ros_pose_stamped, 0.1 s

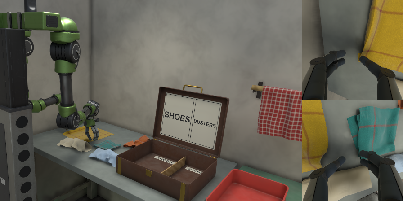R 405 -67 831, 0 -30 -95, -1 -95 30, 34, tips 0 -26 146, 12 25 147, -12 26 146. L 415 253 838, 1 29 -96, 1 -96 -29, 33, tips 0 26 146, 12 -25 146, -12 -25 146. Base. Camera -783 -1378 1532, 80 56 -23, 58 -81 5
right_pose: {position: {x: 0.4053, y: -0.0671, z: 0.8306}, orientation: {x: 0.989, y: -0.003, z: 0.001, w: 0.151}}
right_gripper: {position: 0.0343}
right_thumb: {thumb_x: 0.0000, thumb_y: -0.0260, thumb_z: 0.1456}
right_index: {index_x: 0.0115, index_y: 0.0253, index_z: 0.1469}
right_middle: {middle_x: -0.0115, middle_y: 0.0255, middle_z: 0.1465}
left_pose: {position: {x: 0.4147, y: 0.2534, z: 0.8382}, orientation: {x: -0.989, y: -0.003, z: -0.004, w: 0.148}}
left_gripper: {position: 0.0335}
left_thumb: {thumb_x: 0.0000, thumb_y: 0.0257, thumb_z: 0.1456}
left_index: {index_x: 0.0115, index_y: -0.0249, index_z: 0.1464}
left_middle: {middle_x: -0.0115, middle_y: -0.0249, middle_z: 0.1464}
base: {forward: 0.0000, left: 0.0000, turn_left: 0.000}

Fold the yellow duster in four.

right_pose: {position: {x: 0.4070, y: -0.0532, z: 0.8520}, orientation: {x: 0.991, y: -0.004, z: 0.009, w: 0.135}}
right_gripper: {position: 0.0338}
right_thumb: {thumb_x: 0.0000, thumb_y: -0.0261, thumb_z: 0.1456}
right_index: {index_x: 0.0115, index_y: 0.0259, index_z: 0.1466}
right_middle: {middle_x: -0.0115, middle_y: 0.0257, middle_z: 0.1462}
left_pose: {position: {x: 0.4416, y: 0.2383, z: 0.8595}, orientation: {x: -0.991, y: -0.001, z: -0.017, w: 0.131}}
left_gripper: {position: 0.0334}
left_thumb: {thumb_x: 0.0000, thumb_y: 0.0259, thumb_z: 0.1457}
left_index: {index_x: 0.0115, index_y: -0.0250, index_z: 0.1464}
left_middle: {middle_x: -0.0115, middle_y: -0.0248, middle_z: 0.1461}
base: {forward: -0.0001, left: 0.0000, turn_left: 0.000}
